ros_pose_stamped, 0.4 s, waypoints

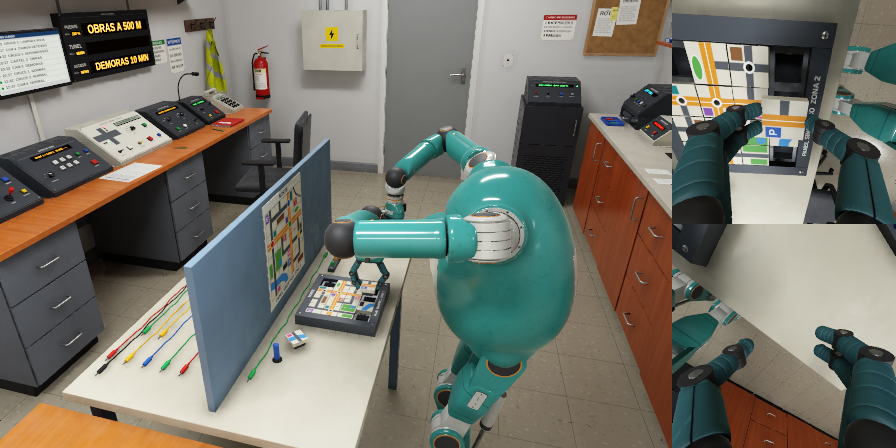R 308 -283 119, 1 0 -100, 69 -72 0, 68, tips 0 -43 146, 12 42 146, -12 42 147. L 342 -26 82, 1 0 -100, -100 1 -1, 44, tips 0 30 145, 12 -30 146, -12 -30 147. Base. Camera 85 1243 910, 25 -87 -43, -96 -27 -1
right_pose: {position: {x: 0.3084, y: -0.2834, z: 0.1185}, orientation: {x: -0.929, y: -0.371, z: -0.003, w: 0.001}}
right_gripper: {position: 0.0676}
right_thumb: {thumb_x: 0.0000, thumb_y: -0.0428, thumb_z: 0.1457}
right_index: {index_x: 0.0115, index_y: 0.0420, index_z: 0.1462}
right_middle: {middle_x: -0.0115, middle_y: 0.0419, middle_z: 0.1469}
left_pose: {position: {x: 0.3420, y: -0.0265, z: 0.0818}, orientation: {x: -0.705, y: 0.709, z: -0.004, w: 0.006}}
left_gripper: {position: 0.0437}
left_thumb: {thumb_x: 0.0000, thumb_y: 0.0305, thumb_z: 0.1454}
left_index: {index_x: 0.0115, index_y: -0.0303, index_z: 0.1464}
left_middle: {middle_x: -0.0115, middle_y: -0.0304, middle_z: 0.1466}
base: {forward: 0.0000, left: 0.0000, turn_left: 0.000}

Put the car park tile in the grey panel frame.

right_pose: {position: {x: 0.3083, y: -0.2831, z: 0.1185}, orientation: {x: -0.929, y: -0.371, z: -0.003, w: 0.001}}
right_gripper: {position: 0.0680}
right_thumb: {thumb_x: 0.0000, thumb_y: -0.0427, thumb_z: 0.1458}
right_index: {index_x: 0.0115, index_y: 0.0425, index_z: 0.1461}
right_middle: {middle_x: -0.0115, middle_y: 0.0418, middle_z: 0.1470}
left_pose: {position: {x: 0.3391, y: -0.0263, z: 0.0648}, orientation: {x: -0.706, y: 0.709, z: -0.004, w: 0.005}}
left_gripper: {position: 0.0292}
left_thumb: {thumb_x: 0.0000, thumb_y: 0.0174, thumb_z: 0.1425}
left_index: {index_x: 0.0115, index_y: -0.0204, index_z: 0.1445}
left_middle: {middle_x: -0.0115, middle_y: -0.0204, middle_z: 0.1447}
base: {forward: 0.0000, left: -0.0001, turn_left: 0.000}
